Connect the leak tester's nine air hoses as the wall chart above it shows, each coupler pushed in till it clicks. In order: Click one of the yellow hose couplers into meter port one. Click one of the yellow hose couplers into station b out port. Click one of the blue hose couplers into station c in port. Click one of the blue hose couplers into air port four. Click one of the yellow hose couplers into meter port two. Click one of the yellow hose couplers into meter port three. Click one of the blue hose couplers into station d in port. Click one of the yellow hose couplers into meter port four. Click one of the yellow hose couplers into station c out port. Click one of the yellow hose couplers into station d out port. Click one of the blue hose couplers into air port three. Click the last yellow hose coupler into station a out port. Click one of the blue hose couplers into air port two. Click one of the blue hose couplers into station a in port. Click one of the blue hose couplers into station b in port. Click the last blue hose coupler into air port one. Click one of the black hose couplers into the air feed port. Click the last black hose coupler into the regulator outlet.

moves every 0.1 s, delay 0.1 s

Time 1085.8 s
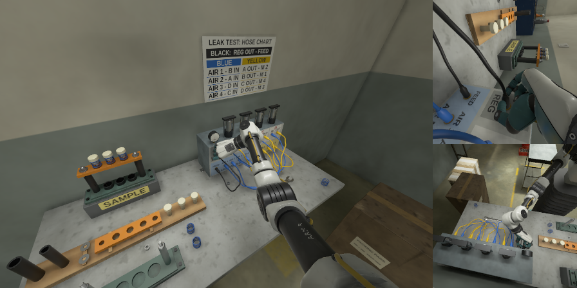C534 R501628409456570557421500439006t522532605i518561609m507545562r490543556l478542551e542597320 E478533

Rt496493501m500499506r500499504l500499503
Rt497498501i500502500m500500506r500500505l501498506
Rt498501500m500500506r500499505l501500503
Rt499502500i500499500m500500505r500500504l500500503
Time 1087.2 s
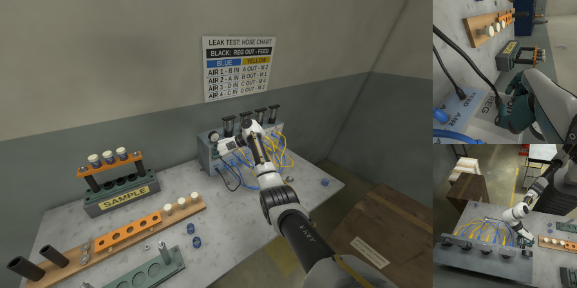C534 R502622407457570557421500439013t518528606i517566608m507543574r490540566l479539560e545599319 E478533

R516468472
R522474465499499499500i500501500
R529484458497497498500
R533492453497496497500
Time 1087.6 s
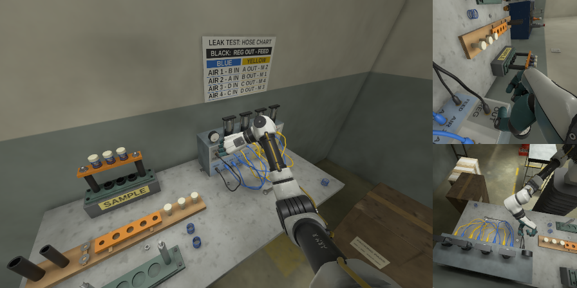C534 R510611395457571556421501439018t517524606i517570608m507544574r490540566l479539560e557604314 E478533

R535497451496496496500
R535499452495495496500
R535501454493493495500
R536505456491492495500
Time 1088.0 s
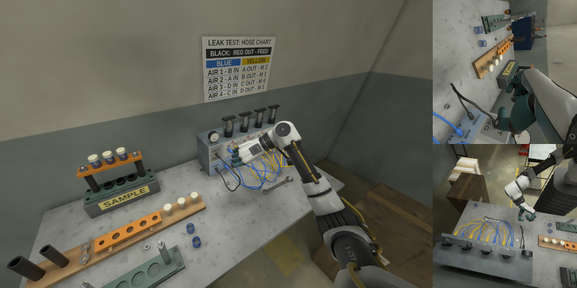C534 R524610376458576550425502434018t517524606i517570608m507544574r490540566l479539560e581603304 E478533

R537509458489491496500
R537511460487489497500
R533510466487489498500
R524507476490491498500
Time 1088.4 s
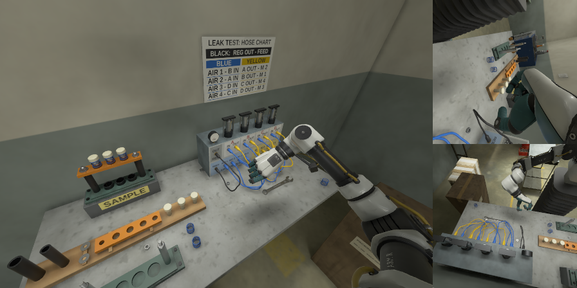C534 R538615359458585532434496425018t517524606i517570608m507544574r490540566l479539560e600590294 E478533

R514504486493494499500
hold
hold
hold
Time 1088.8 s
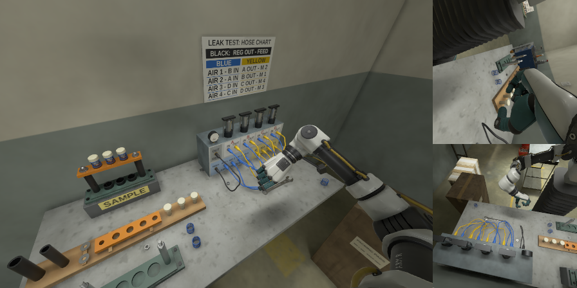C534 R544617354456587522440490421018t517524606i517570608m507544574r490540566l479539560e604586292 E478533

hold
hold
R499499500
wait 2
R499499499
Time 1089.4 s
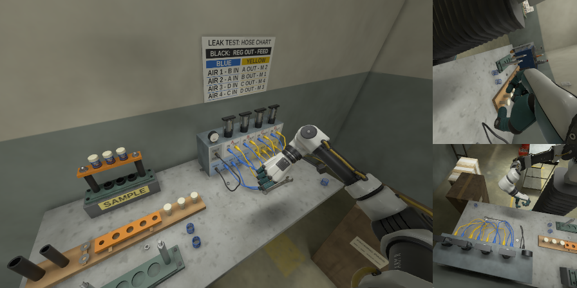C534 R544617354456587522440490421018t517524606i517570608m507544574r490540566l479539560e603587292 E478533

hold
hold
hold
hold
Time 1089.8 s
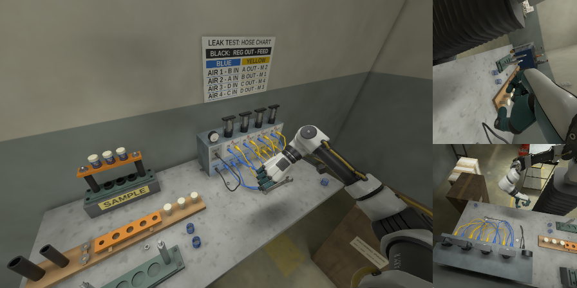C534 R544617354456587522439490421018t517524606i517570608m507544574r490540566l479539560e603587292 E478533

hold
hold
hold
hold
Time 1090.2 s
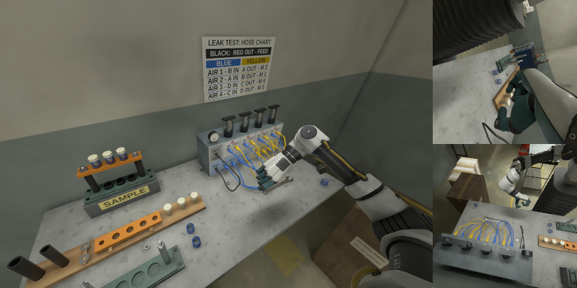C534 R544617354456587522439490421018t517524606i517570608m507544574r490540566l479539560e603587292 E478533

done
